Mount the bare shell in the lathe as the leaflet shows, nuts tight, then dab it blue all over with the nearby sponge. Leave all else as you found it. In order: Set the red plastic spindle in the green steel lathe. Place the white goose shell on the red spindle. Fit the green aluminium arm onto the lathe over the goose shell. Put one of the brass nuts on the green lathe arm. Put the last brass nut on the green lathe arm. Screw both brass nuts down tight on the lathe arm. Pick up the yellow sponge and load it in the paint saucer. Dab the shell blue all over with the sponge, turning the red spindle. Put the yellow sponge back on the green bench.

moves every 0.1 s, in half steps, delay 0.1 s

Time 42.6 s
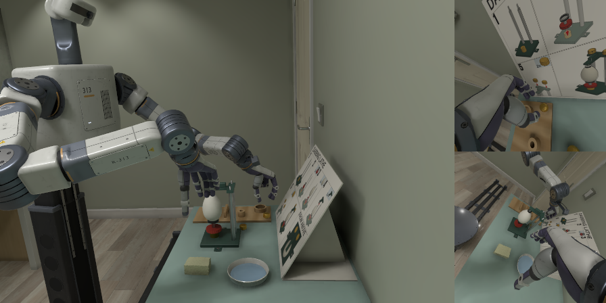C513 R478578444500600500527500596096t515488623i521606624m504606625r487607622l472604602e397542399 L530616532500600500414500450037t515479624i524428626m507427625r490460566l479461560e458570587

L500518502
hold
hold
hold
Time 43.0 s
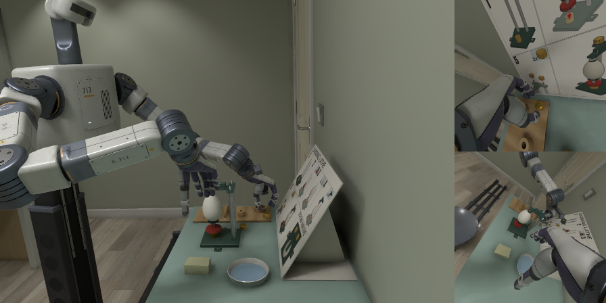C513 R478577444500600500527500596096t515488623i521606624m504606625r487607622l472604602e397542399 L530620532500600500414500449037t515479624i524428626m507427625r490460566l479461560e457571586

L498520498
L498538498
L498542498
L500532498
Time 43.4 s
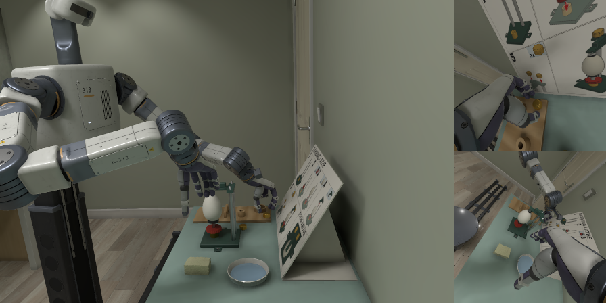C513 R478577444500600500527500596096t515488623i521606624m504606625r487607622l472604602e397542399 L529626532500600500414500449037t515479624i524428626m507427625r490460566l479461560e456572585

L500518500
hold
hold
hold
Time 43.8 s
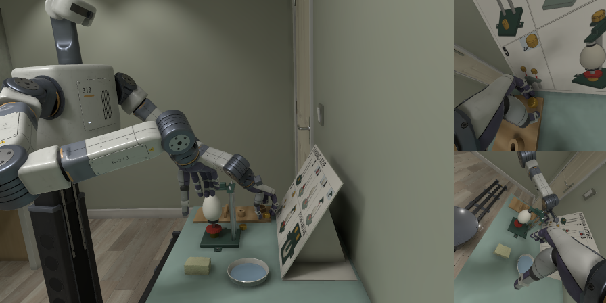C513 R478577444500600500527500596096t515488623i521606624m504606625r487607622l472604602e397542399 L529629532500600500414500449037t515479624i524428626m507427625r490460566l479461560e456573584

hold
Lt500494500i500507500m500506500
Lt500498500i500503500m500502500
Lt500493499i499504499m499503499r500500499l500500499
Lt500496500i500506500m500505500r500500501l500500501
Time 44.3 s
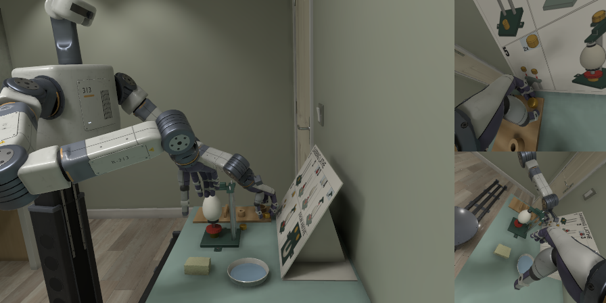C513 R478577444500600500527500596096t515488623i521606624m504606625r487607622l472604602e397542399 L529629532500600500414500449029t515475624i524432625m507431625r490460566l479461559e456573584

Lt500496500i500505500m500505500r500500501l500500501
Lt500497500i500504500m500504500r500500501
Lt500496500i500498500m500505500
Lt500497499i500502499m500502499l500500499
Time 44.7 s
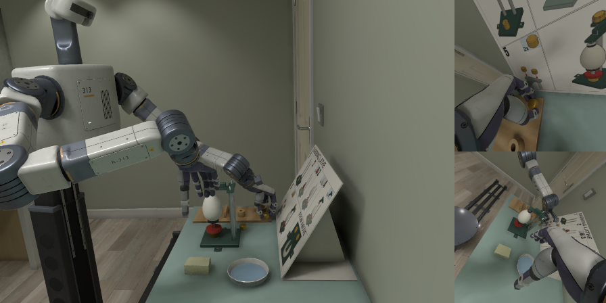C513 R478577444500600500527500596096t515488623i521606624m504606625r487607622l472604602e397542399 L529629532500600500414500449021t515471624i524436626m506436625r490460566l479461560e456573584

Lt500492498i499505499m500503499r500500498l500500497
Lt501487496i499508498m499506497r500500497l501500497
L500498498t501487496r500500497
L500482498t501487496i499507498m500507497r500500497l501499497
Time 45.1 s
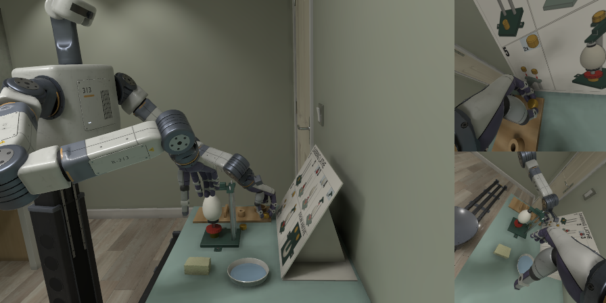C513 R478577444500600500527500596096t515488623i521606624m504606625r487607622l472604602e397542399 L529629532500600500414500449018t515470624i524437625m506436625r490460564l479461557e456573584

L500464500r500500497e511488508
L500450502r500500497l500500498e515484512
L500440498500498500500r500500497l500500498
L499422490
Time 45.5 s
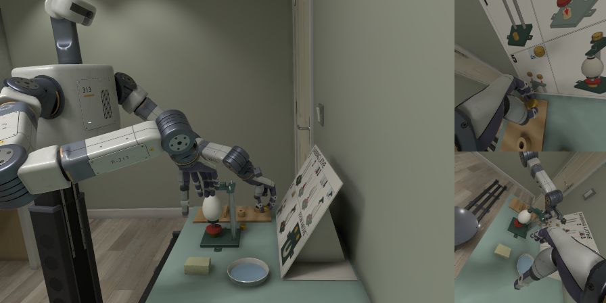C513 R478577444500600500527500596096t515488623i521606624m504606625r487607622l472604602e397542399 L529619532500600500414500449018t515469624i524437625m507436625r490460560l479460554e458570586

L501408476t502488497r500499497l500499498
L498414451
L497424429
L487432419r500499499l500499498e525470433
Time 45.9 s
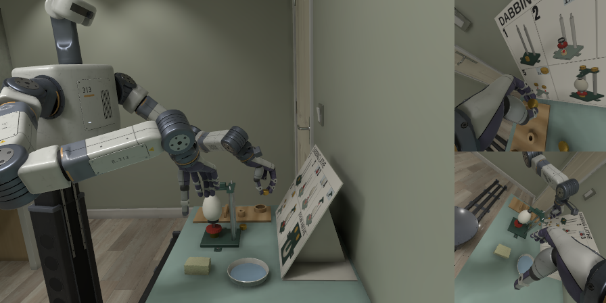C513 R478577444500600500527500596096t515488623i521606624m504606625r487607622l472604602e397542399 L529600522500600500414500449018t515470624i524438625m507437625r490459558l479459552e463565579

L474438420
L457442428
L442448438t502487496r499499499
L445462456
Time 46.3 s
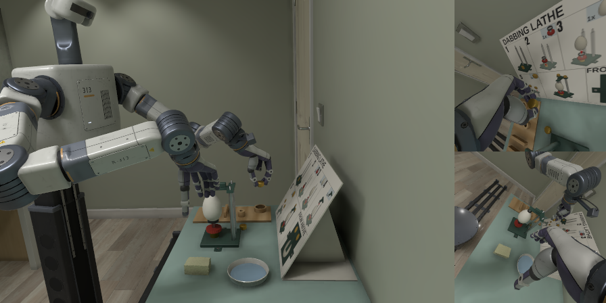C513 R478578444500600500527500596096t515488623i521606624m504606625r487607622l472604602e397542399 L520587506500600500414500449018t515470624i524438625m507437625r490458557l478459551e465561566

L458474470e508484485
L463478473500500500500e543438510
L466482479e558412520
L458480480500498502500e549412509
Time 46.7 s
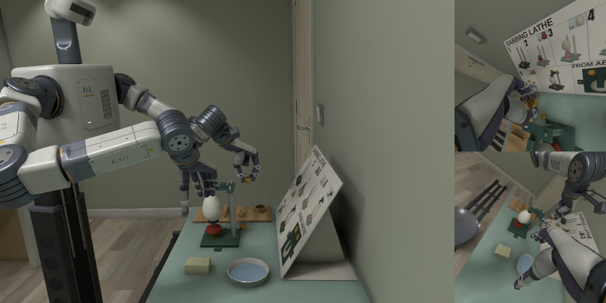C513 R478577444500600500527500596096t515488623i521606624m504606625r487607622l472604602e397542399 L511582500501600500414501449018t515469624i524438625m507437625r490458556l478458551e471550567

L440470468e542402488
L436476463e530412476
L455502474e513450480
L476518487e504480486
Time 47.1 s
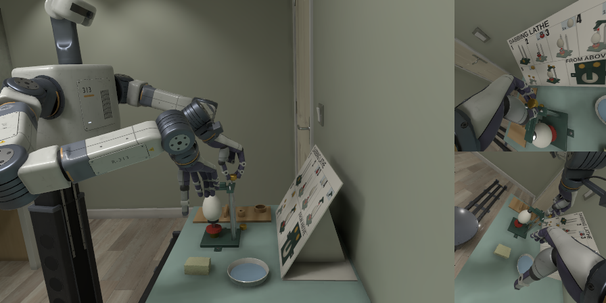C513 R477577444500600500527500596096t515488623i521606624m504606625r487607622l472604602e397542399 L499579493501600500415500448018t515469624i524438625m507437625r490458556l478458551e477534563

L494514497
hold
hold
hold
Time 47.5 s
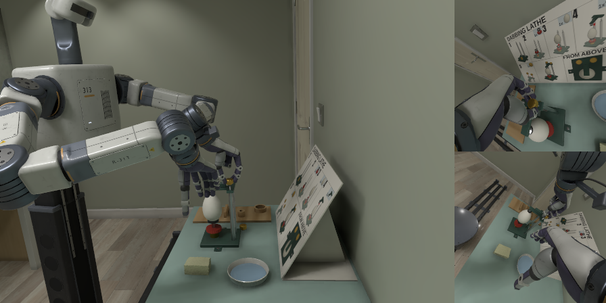C513 R478577444500600500527500596096t515488623i521606624m504606625r487607622l472604602e397542399 L499581493500600500415500448018t515469624i524438625m507437625r490458556l478458551e478534563

L500502500
L502508500502500500500e503490496
L504512501e504482499
L502512500e502488498
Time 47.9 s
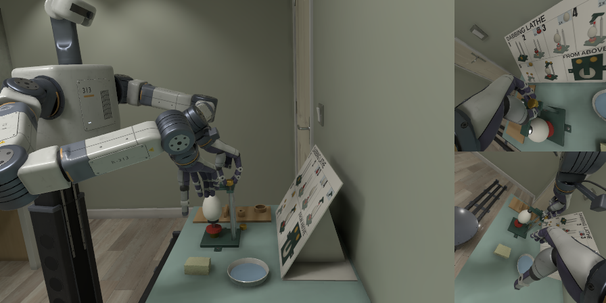C513 R478577444500600500527500596096t515488623i521606624m504606625r487607622l472604602e397542399 L499582493500600501415500448018t515469624i524438625m507437625r490458556l478458551e478532562

L500510500e502492498
L498510500500506500500e505482505
L500506498498540500500e512470530
L500502500500576500500
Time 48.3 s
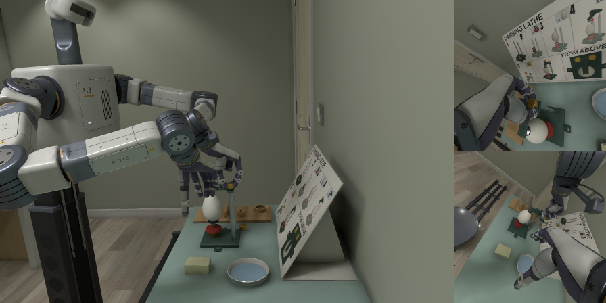C513 R478577444500600500527500596096t515488623i521606624m504606625r487607622l472604602e397542399 L499585493500600500409500459018t515470624i524438625m507437625r490458556l478458551e479528565

L500500502500594502500
L500500500500596502500
L500502500498596500500
L500500500498592500500
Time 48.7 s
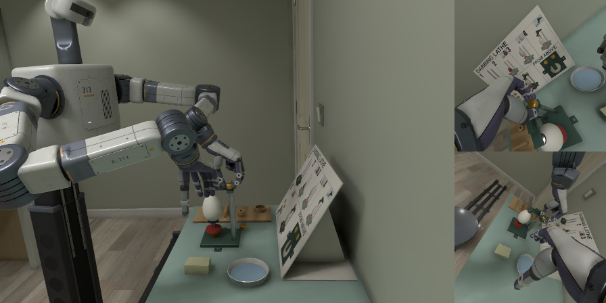C513 R478577444500600500527500596096t515488623i521606624m504606625r487607622l472604602e397542399 L499585493500600501404500529018t516470624i524438625m507437625r490458556l478458551e481524583

L500500500498556500500
L500500500498518500500
Li499508498m499505499r500499499
L500500498500500500500
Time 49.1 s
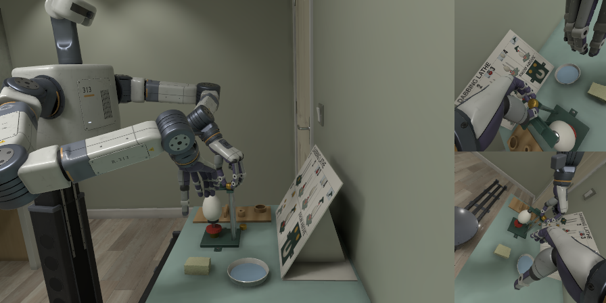C513 R478578444500600500527500596096t515488623i521606624m504606625r487607622l472604602e397542399 L499585493500600500415500552018t516470624i524438625m506437625r490458556l478458551e481523589

hold
Lt500490497i499505498m500504498
Lt500497499i499502499m500501499
Lt500501500i500499500m500499500
Lt500503500i500497500m500496500
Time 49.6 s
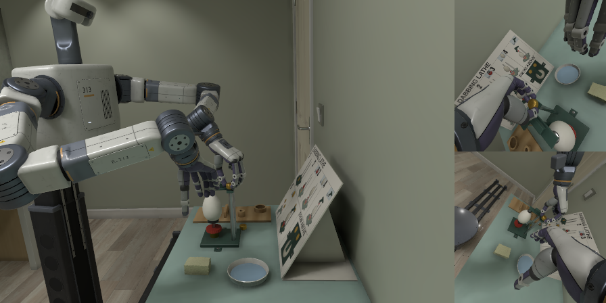C513 R478577444500600500527500596096t515488623i521606624m504606625r487607622l472604602e397542399 L499584493500600500415500552020t516471624i524437625m506437625r490457556l478458551e481523589

Lt500504500i500495500m500495500
Lt500508500i500491500m501492500r500502504l501502502
Lt500506500r500501503l500502505
Lt500503500r500502507
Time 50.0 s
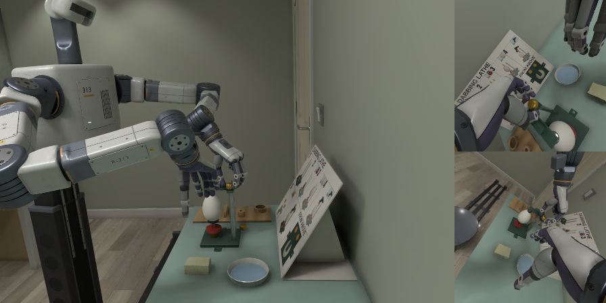C513 R478577444500600500527500596096t515488623i521606624m504606625r487607622l472604602e397542399 L499584493500600500415500552035t515478624i524429625m506429625r490459558l479460553e481523589

L500498500r500501504
L500480500l500499503
L500458500r500500502l500499503e504472503
L500440500500502500500r500500502l501500502e504464503
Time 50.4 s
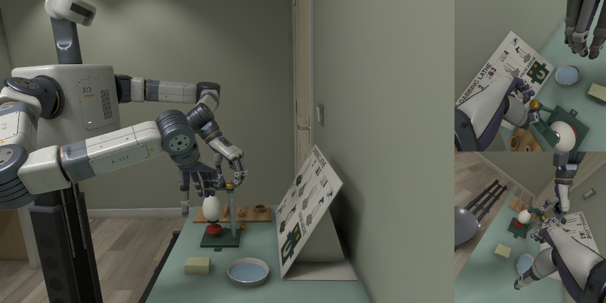C513 R478578444500600500527500596096t515488623i521606624m504606625r487607622l472604602e397542399 L499580493500600500415500552036t515479624i524427625m506428625r490460563l478460557e481521589

L500428502500502502500r500500502l501500501e503460510
L501412506497504504500r500500502l501500501e500456514
L504412513496506503500r500500502l500501501e499456526
L513462538496508503500e492484547
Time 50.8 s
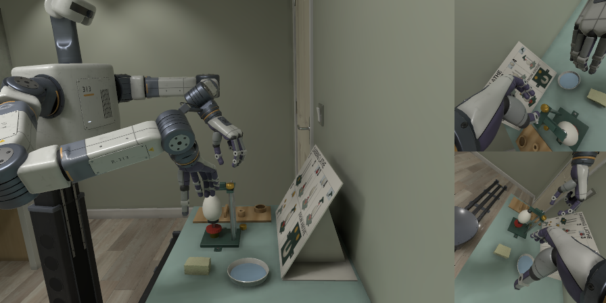C513 R478577444500600500527500596096t515488623i521606624m504606625r487607622l472604602e397542400 L499562494499600498416500555036t515479624i524427625m506428625r490460565l479460559e481511593

L522522561496508503500l500501501e484514573
L527558568494506503500
L523578566496506503500
L519586555497506504500
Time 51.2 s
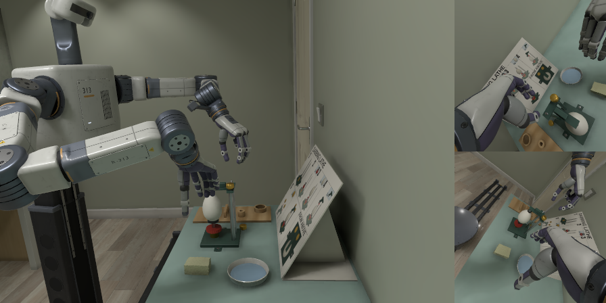C513 R478577444500600500527500596096t515488623i521606624m504606625r487607622l472604602e397542399 L504572508496600495419500559036t515479624i524427625m506428625r490460566l478461560e477517608

L516590545496506503500
L511598536496506503500e482540526
L509602525496504501500
L506602513496504501500
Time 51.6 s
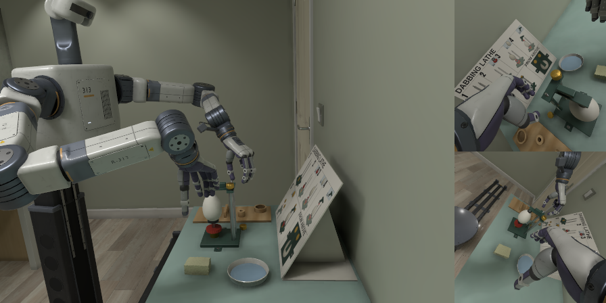C513 R478577444500600500527500596096t515488623i521606624m504606625r487607622l472604602e397542399 L507593516494599492422500563036t515479624i524427625m506428625r490460566l478461560e473526614

L503602506498504502500
L500602502498506502500
L498594500496504501500e494542483
L500576500498502502500
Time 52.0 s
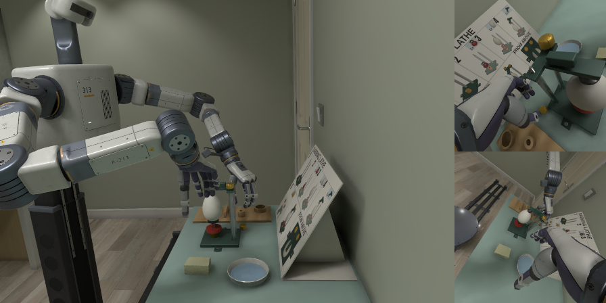C513 R478578444500600500527500596096t515488623i521606624m504606625r487607622l472604602e397542399 L507615517491599490424500565036t515479624i524427625m506428625r490460566l478461560e472537612

L500552500
L500530500
hold
hold
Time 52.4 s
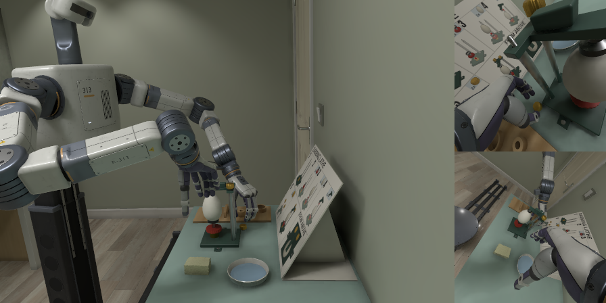C513 R478577444500600500527500596096t515488623i521606624m504606625r487607622l472604602e397542399 L507623516491599490425500566036t515479624i524427625m506428625r490460566l478461560e471541610

hold
L502520502
L502538502498500500500
L500542502
L500532500
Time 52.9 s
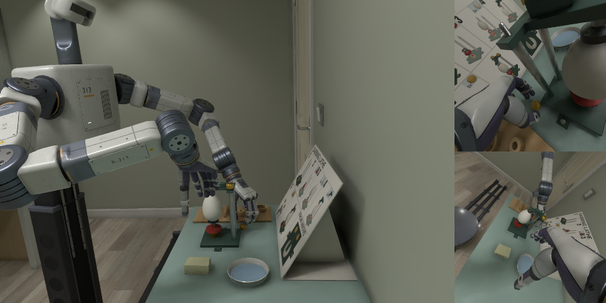C513 R478577444500600500527500596096t515488623i521606624m504606625r487607622l472604602e397542399 L507628517491599489425500566036t515479624i524427625m506428625r490460566l478461560e470544609

L500518500
hold
hold
hold
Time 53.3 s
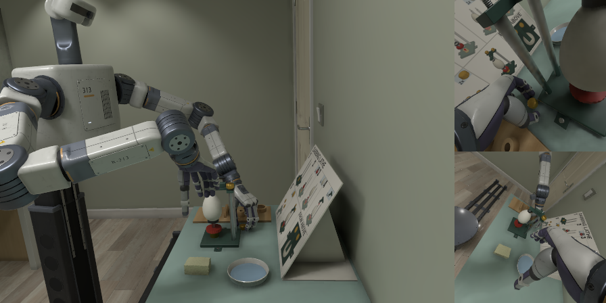C513 R478577444500600500527500596096t515488623i521606624m504606625r487607622l472604602e397542399 L507631517491599489425500566036t515479624i524427625m506428625r490460566l478461560e470546608

Lt500495500i500506500m500505500
Lt500489500i500512500m500511500
Lt500489500m500511500
Lt500497500i499501500m500501500
Lt500493498i499502499m500502499r500500498l501499498
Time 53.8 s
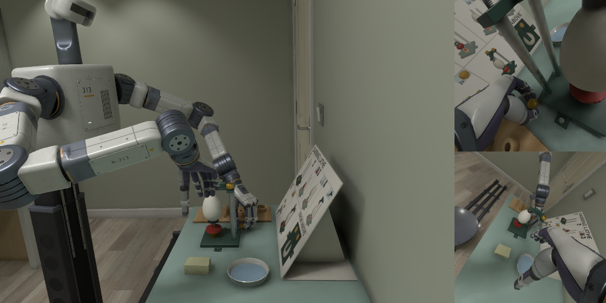C513 R478577444500600500527500596096t515488623i521606624m504606625r487607622l472604602e397542399 L507631517491599489425500566020t515471625i524437626m507437626r490460566l478461560e470546608

Lt501487496i499505498m499504497r500500497
L500498500m499506497l501500497
L500484498i499508498m500507498r500500497l501500497
L500466498t500489497r500500497
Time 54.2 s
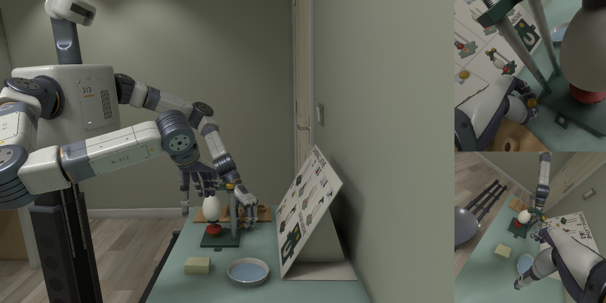C513 R478577444500600500527500596096t515488623i521606624m504606625r487607622l472604602e397542399 L507631517491599489425500566018t516469624i524436625m506436624r490460563l479461557e470545608

L500454500500498500500r500500497l500500498
L500446502500492500500i499506498r500500497l500500498e506472515
L500428500500484500500
L500414500500478500500r500499497l500499498
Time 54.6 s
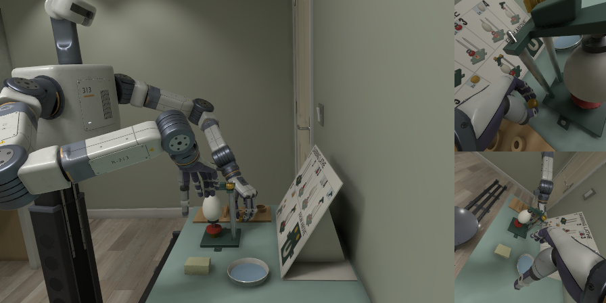C513 R478577444500600500527500596096t515488623i521606624m504606625r487607622l472604602e397542399 L507620517492599489422501562018t515469624i524437625m507436625r490460560l479460554e471540612

L500404500500476500500
L498400500500476500500
L500402500502476500500r500499498l500499498e512458504
L500402498502474500500
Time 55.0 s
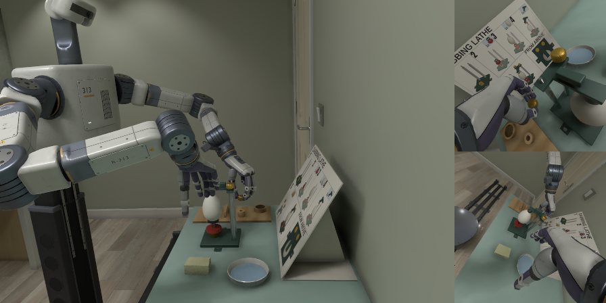C513 R478577444500600500527500596096t515488623i521606624m504606625r487607622l472604602e397542399 L507599517494599487412501547018t515469624i524437625m507436625r490459557l479459552e472533615

L495404493500474502500
L488410484500474502500r499498499
L473438462500474500500
L461474446502476500500e525500431
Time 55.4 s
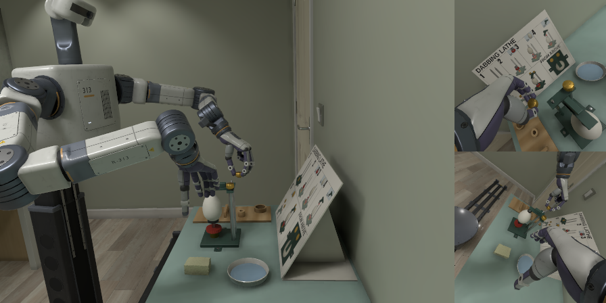C513 R478577444500600500527500596096t515488623i521606624m504606625r487607622l472604602e397542399 L506579514496599486404501528018t515469624i524437625m507436625r490457556l478459551e475527610

L470506454502484500500e518508442
L485526476e506514471
L495522493e501508490
hold
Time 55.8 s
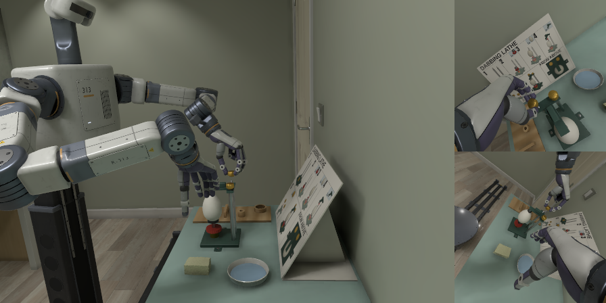C513 R478578444500600500527500596096t515488623i521606624m504606625r487607622l472604602e397542399 L500581506498599487402500519018t515469624i524437625m507436625r490457556l478459551e477529602

hold
hold
hold
hold
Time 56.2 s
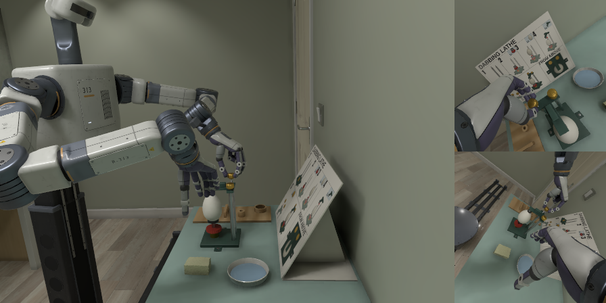C513 R478577444500600500527500596096t515488623i521606624m504606625r487607622l472604602e397542399 L500581507498599487402500519018t515469624i524437625m507436625r490457556l478459551e478529602

L500504500498498500500
L500510498
L500512498
L500512498
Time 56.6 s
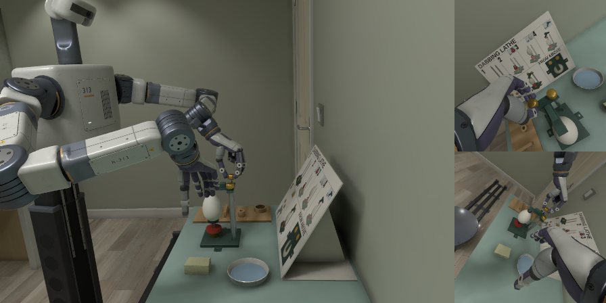C513 R478577444500600500527500596096t515488623i521606624m504606625r487607622l472604602e397542399 L500582506498599486402501518018t515469624i524437625m507436625r490457556l478459551e477530601

L500512500
L500512500500508500500
L502508500500542500500
L502504500500578500500
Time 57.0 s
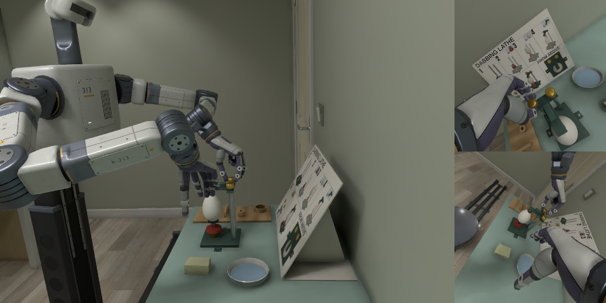C513 R478577444500600500527500596096t515488623i521606624m504606625r487607622l472604602e397542399 L500585506497599486403500525018t515469624i524437625m506436625r490457556l478459551e476530604

L502502500500588500500e494458544
L502502500500582502500
L502502498500574502500
L502502498498570500500
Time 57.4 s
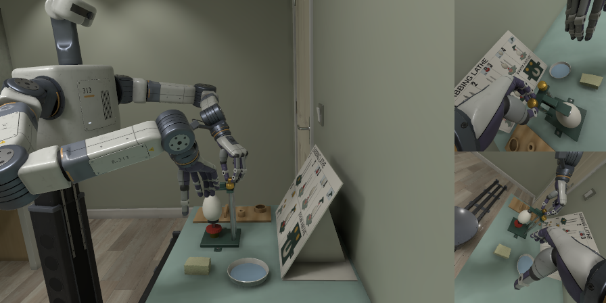C513 R478577444500600500527500596096t515488623i521606624m504606625r487607622l472604602e397543399 L500585506489599491436500576018t515469624i524437625m506437625r490457556l478459551e476523610

L502502498498568500500
L502502498500554500500
L500502498500528500500e503500490
L500500500500510500500
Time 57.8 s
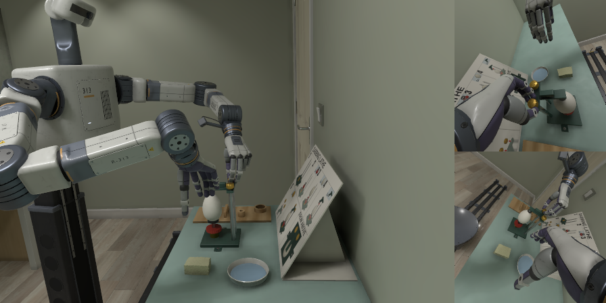C513 R478577444500600500527500596096t515488623i521606624m504606625r487607622l472604602e397542399 L501585506486599496473500596017t516470624i524437625m506438625r490457556l478459551e477522608

hold
hold
Rm500492500r500494501
Rr500492501
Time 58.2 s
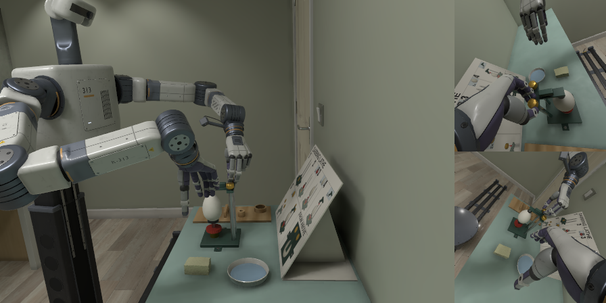C513 R478577444500600500527500596096t515488623i521606624m504604625r488605622l472604602e397542399 L501585506486599496475500597017t516470624i524437625m506437625r490457556l478459551e477522608

Rr500493501
Rr500494500
Rr500495500
Rr500496500
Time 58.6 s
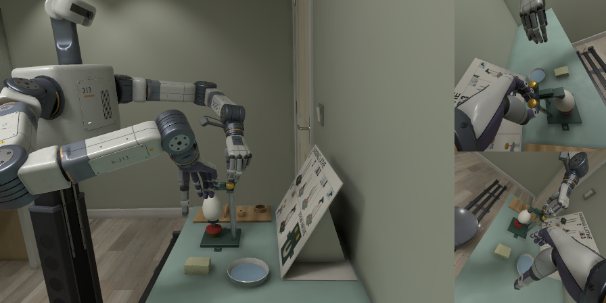C513 R478577444500600500527500596096t515488623i521606624m504599625r488596622l472604602e397542399 L501585506486599496475500597017t516470624i524437625m506437625r490457556l478459551e477522608

Rr500496499 Lt499487496i499504499
Rr500496499
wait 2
R513500520500508500500 Lt499494499i500503500m500503499
R531500542500518500500 L500498498t500501500i500501500m500501500
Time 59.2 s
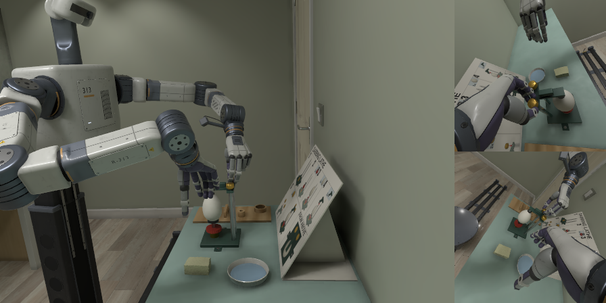C513 R478577444500600500528500596096t515488623i521606624m504599625r488591622l472604602e398543400 L501585506486599496475500597018t516469624i524437625m506437625r490457556l478459551e477522608

R544500562500526500500 L500484500t500502500i500498500m500498500
R553502574500532500500 L499468506t500504500i500495500m500496500
R556502582500534500500 L494468527500502498500t500507500i500491500m500491500r500501502l500501501
R552498582500534498500 L487480551501504496500i500493500r501504503l501502505
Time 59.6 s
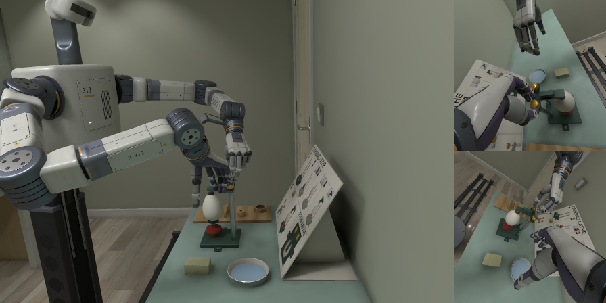C513 R488578458499600500547500588096t515488623i521606624m504599625r488591622l472604602e407545406 L500580507486599496476500597024t516473624i524434625m506434625r490457556l478459551e476520611

R545498583500534498500 L482488572501506494500t499504500m500495500r500501505l500501504
R539500586500536500500 L480494588501508494500r500501504l500501503
R528500589500536500500 L477500594501510494500r500500506l501501504e453488580
R518500589498534498500 L478500592501510494500l501501504
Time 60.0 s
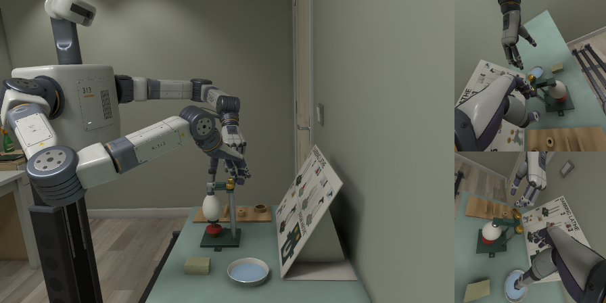C513 R498578477499600500569500572096t515488623i521606624m504599625r488591622l472604602e417548415 L497578524491600497481501598036t515478624i524428625m506427625r490459561l478460555e468518627

R504500591500534498500 L478498590503510494500r500500504
R495500594500536500500 L478498590503510494500
R489500595500536500500 L480498592503508492500l500500501
R487502595500534500500 L480500586501508494500
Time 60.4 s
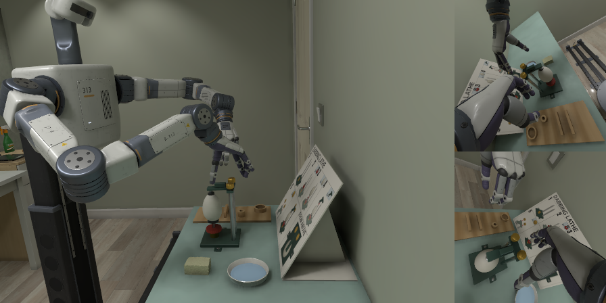C513 R498578497500600500585500552096t515488623i521606624m504599625r488591622l472604602e425551427 L492578544496600499488501599036t515478624i524428625m506427625r490460566l479461559e455517642

R487510583500530500500e530514559 L482500570501508496500
R489520565500524500500 L489500551503506496500
R493532535500514500500 L495500525
R498540512
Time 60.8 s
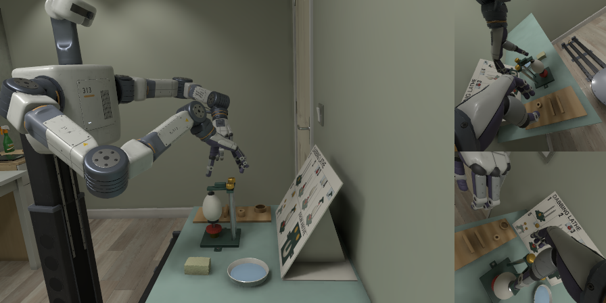C513 R496581514500600500594500534096t515488623i521606624m504599625r488591622l472604602e430555437 L489578558500600500493500600036t515478624i524428625m506427625r490460566l478461560e446516649

R500528500
hold
hold
R500500500
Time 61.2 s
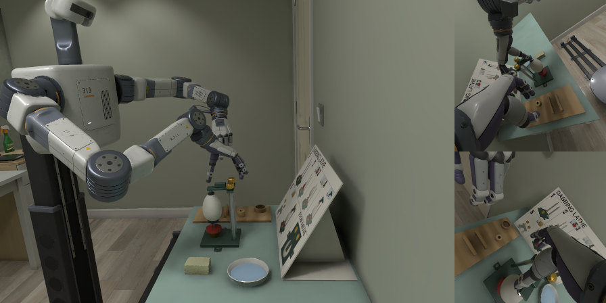C513 R496585514500600500594500533096t515488623i521606624m504599625r488591622l472604602e429556438 L489578558500600500493500600036t515478624i524428625m506427625r490460566l478461560e446516649

R496500499
R476502495
R458502484500500498500
R464500453
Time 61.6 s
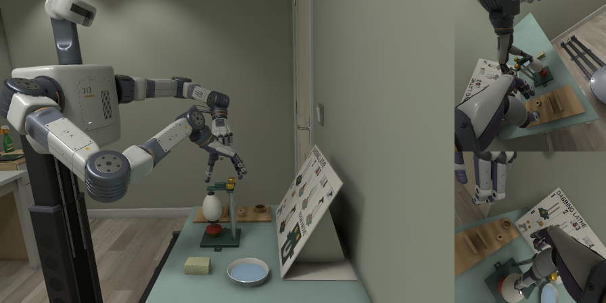C513 R492586514500600500594500533096t515488623i521606624m504599625r488591622l472604602e426558435 L489578558500600500493500600036t515478624i524428625m506427625r490460566l478461560e446516649

R480500425
R490502406r498490501
R487502399m498492501r498488502e453482431
R484502395m498487502
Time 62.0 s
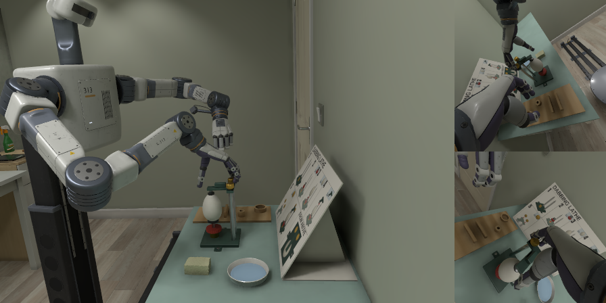C513 R489585500501600501594498535096t515488623i526616620m504604625r487591622l472604602e417556422 L490578559500600500492500600036t515478624i524428625m506427625r490460566l478461560e446516649

R486506397
R512504427i499498501m498489501r499494500
R537506465m499493500
R544502548500502502500i499497501
